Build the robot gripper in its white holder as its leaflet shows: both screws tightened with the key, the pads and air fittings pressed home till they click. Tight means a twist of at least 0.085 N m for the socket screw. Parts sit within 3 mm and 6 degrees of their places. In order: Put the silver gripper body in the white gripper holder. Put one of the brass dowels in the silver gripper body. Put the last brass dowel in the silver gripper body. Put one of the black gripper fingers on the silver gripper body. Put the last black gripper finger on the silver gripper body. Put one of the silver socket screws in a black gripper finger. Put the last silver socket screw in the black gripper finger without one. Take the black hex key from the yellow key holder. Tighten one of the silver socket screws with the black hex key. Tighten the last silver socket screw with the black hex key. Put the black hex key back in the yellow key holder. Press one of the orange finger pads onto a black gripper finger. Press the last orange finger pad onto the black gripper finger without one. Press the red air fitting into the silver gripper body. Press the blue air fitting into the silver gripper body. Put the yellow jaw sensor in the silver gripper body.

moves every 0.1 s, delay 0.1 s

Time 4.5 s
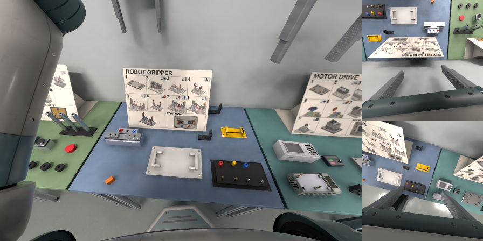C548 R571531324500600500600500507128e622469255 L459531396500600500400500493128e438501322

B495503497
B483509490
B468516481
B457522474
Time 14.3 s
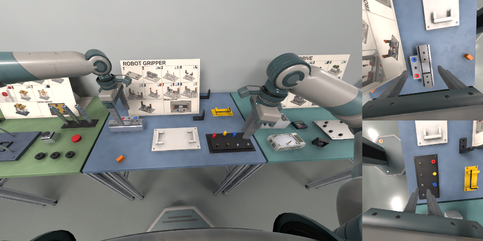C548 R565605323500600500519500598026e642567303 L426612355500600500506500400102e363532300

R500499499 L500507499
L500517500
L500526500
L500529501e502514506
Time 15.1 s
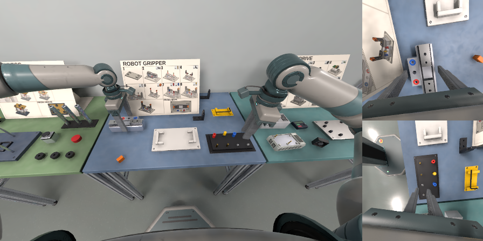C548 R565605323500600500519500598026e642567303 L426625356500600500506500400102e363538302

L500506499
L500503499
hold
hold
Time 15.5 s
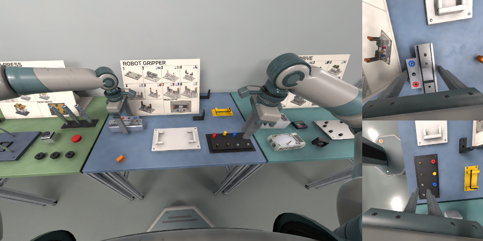C548 R565605323500600500519500598026e642567303 L426628356500600500506500400102e363539302

hold
L500499499500500499460
L500499499500500499460
L499499499500500500460
L499499499500500500490
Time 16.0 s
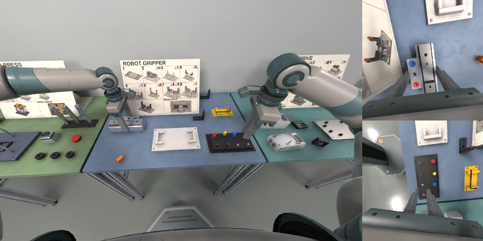C548 R565605323500600500519500598026e642567303 L426628356500600500506500400082e363539302

L499499499500500500490
L499499499500500500490
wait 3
L500499499
hold
hold
L501489499
L503480498500502500500
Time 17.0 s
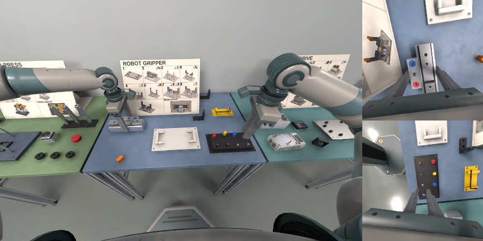C548 R565605323500600500519500598026e642567303 L426628356500600500506500400083e363539302

L512473495500508500500
L523471490500516500500
L534473485500527500500
L541478482500538500500
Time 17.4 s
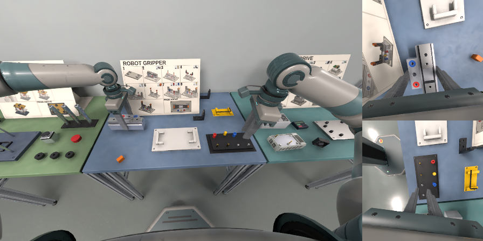C548 R565604323500600500519500598026e642567302 L429622354500600500499500400083e364536302

L545484481500550500500e523493519
L546489480499558500500e527495522
L546491480499564500500e528496522
L546491480500566500500e530497522
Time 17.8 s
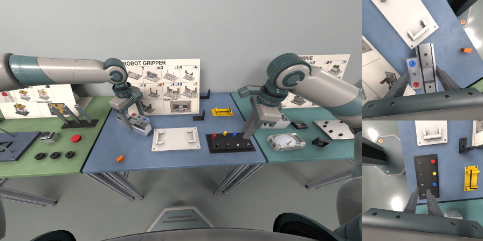C548 R565605323500600500519500598026e642567302 L444617349500600500448500415083e371534308

L546491480500567500500e531498522
L546491480500567500500e533499522
L546491480500567500500e535499522
L546491480500568500500e536500521
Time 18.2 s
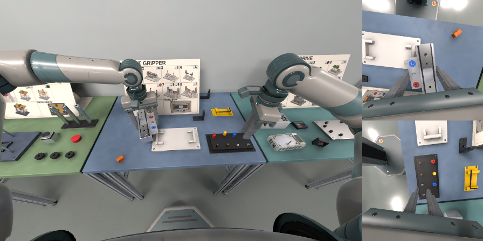C548 R565605323500600500519500598026e642567302 L459616343500600500403500477083e380533315

L546491480500568500500e539500521
L545492480500567500500e540502520
L542493481500566500500e538502518
L539495482500564500500e536503516
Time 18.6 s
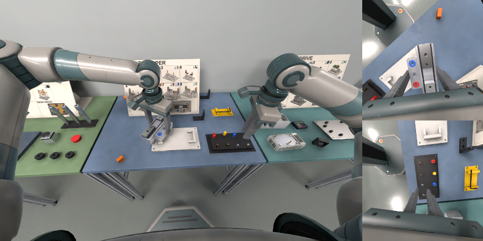C548 R565605323500600500519500598026e642567302 L475614337500600500416500554083e392534322

L534497484500558500500e534505514
L530500486500549500500e529507512
L523504489500536499500e524508509
L517507492501525499500e517506506
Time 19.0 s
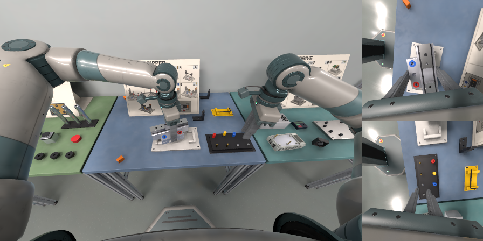C548 R565605323500600500519500598026e641567302 L488615331499600500471500596083e404535328

L509508495501513500500e509506504
L504508497501506500500e507508503
L500504498e502505501
Le500502500
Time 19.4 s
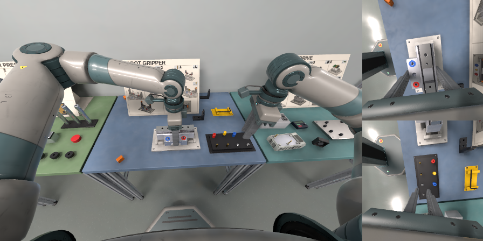C548 R565605323500600500519500598026e641567302 L492618329500600500494500600083e408538330

L499497499
hold
hold
L499498499
L499500500
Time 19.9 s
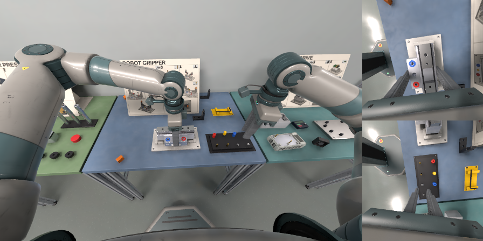C548 R565604323500600500519500598026e641566303 L492619329500600500494500600083e408538330

L498501500
L499500500
L499499499
L499499499
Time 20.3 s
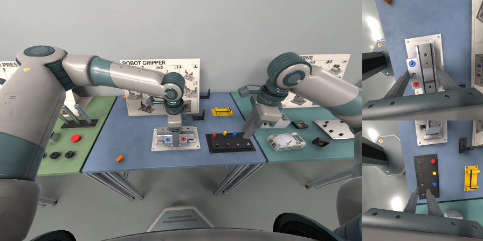C548 R565604323500600500519500598026e641566302 L492620330500600500494500600083e408539330

L499499499
L499499499
hold
L499497498
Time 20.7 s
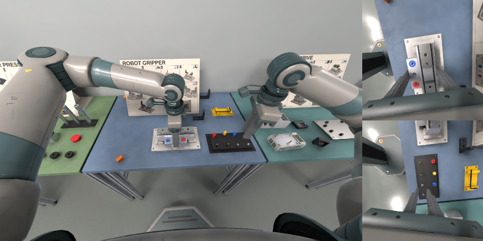C548 R565604323500600500519500598026e641566303 L492622330500600500494500600083e408540330

hold
hold
L499498499
L499500499
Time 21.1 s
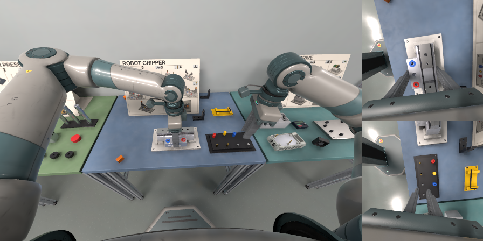C548 R565604323500600500519500598026e641566302 L492622330500600500494500600083e408540330

L499502499
L499503499
L499502499
L500502499
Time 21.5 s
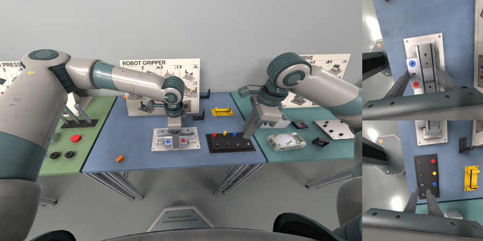C548 R565604323500600500519500598026e641566302 L492624330500600500494500600083e408542330

hold
hold
hold
L499501499500500500516
hold
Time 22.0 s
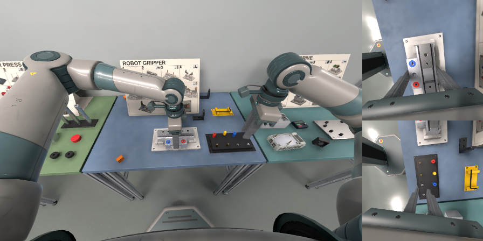C548 R565604323500600500519500598026e641566303 L492625330500600500494500600083e409542330

hold
hold
hold
hold
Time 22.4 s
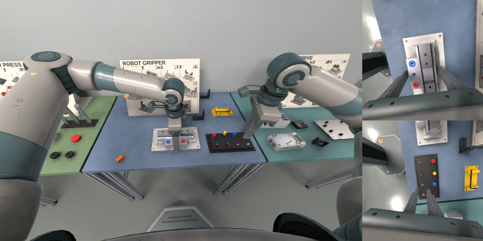C548 R565604323500600500519500598026e641566303 L492625330500600500494500600099e409543330

hold
hold
L499499498
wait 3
R492502498e498497504 L499489499
R483507498e493492510 L498477499
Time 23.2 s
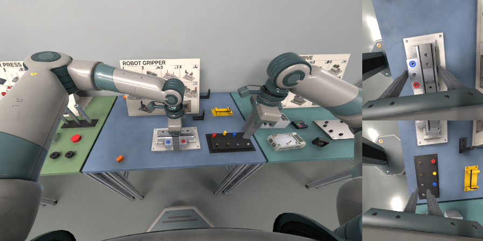C548 R565604323500600500519500598026e641566303 L492625330500600500494500600099e409543330

R471513497e486491519 L494461499
R462518497500501500500e479489526 L486453498
R457520497e472493531 L467456497
R457520497e469498531 L449465496
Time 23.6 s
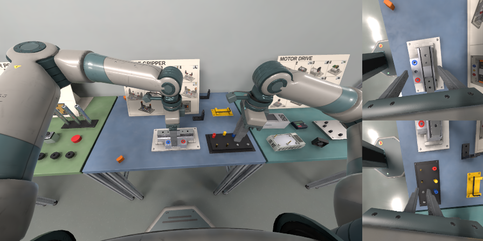C548 R556610322500600500519500598026e637564308 L489614330500600500494500600099e406537329

R461517497 L435476495
R467514497 L429481495
R476510498 L428485494e434497460
R484507498 L429486495e436499456
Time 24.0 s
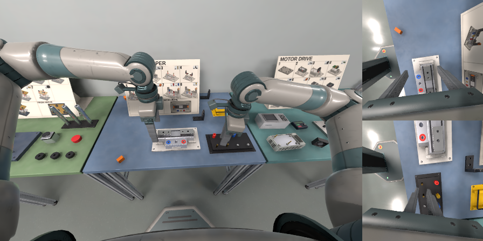C548 R544616322500600500520500598026e627565318 L469605328500600500494500600099e388532320

L429486494e438501452
R496501498 L428486494e441504449
R499500499 L429486495e445506447
L431486495e450506446
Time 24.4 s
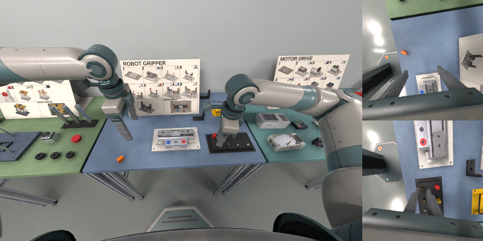C548 R540617321500600500520500598026e623566321 L444601327501600500494500600099e366531303

L437487495
L443488496
L453490497
L462492497
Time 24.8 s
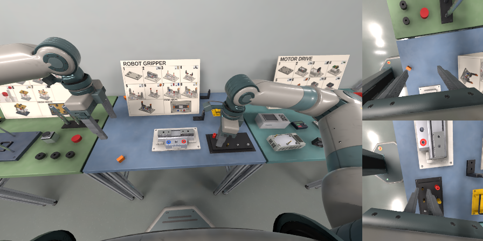C548 R541618322500600500520500598026e624566321 L423597326501600500494500600099e351534285

L473494498
L482496498
hold
hold
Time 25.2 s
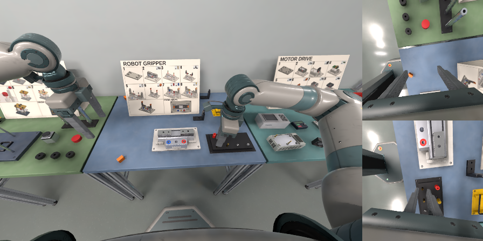C548 R541618322500600500520500598026e624566321 L414595325500600500494500600099e345536277

hold
L500499499
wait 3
L501499499
L502499499
hold
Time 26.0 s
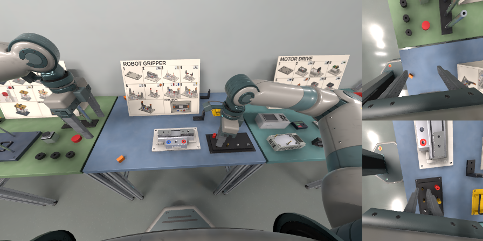C548 R541618322500600500520500598026e624566321 L413595325500600500494500600099e345536276

hold
hold
L501499499
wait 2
R500506499
R500513499
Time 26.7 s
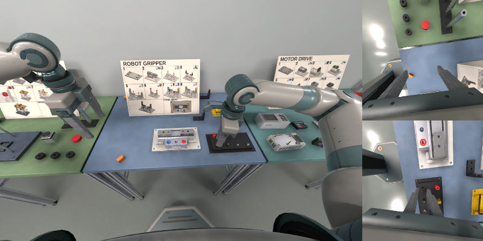C548 R541618322500600500520500598026e624566321 L414595325500600500494500600099e345536276

R500518499
R500518499
R500514499
R500510498
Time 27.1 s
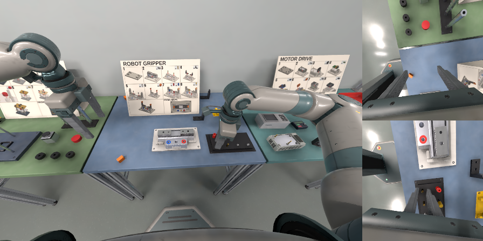C548 R540623322500600500520500598026e624570320 L414595325500600500494500600099e345536276

R500505499
hold
hold
hold
R501500499500500500474
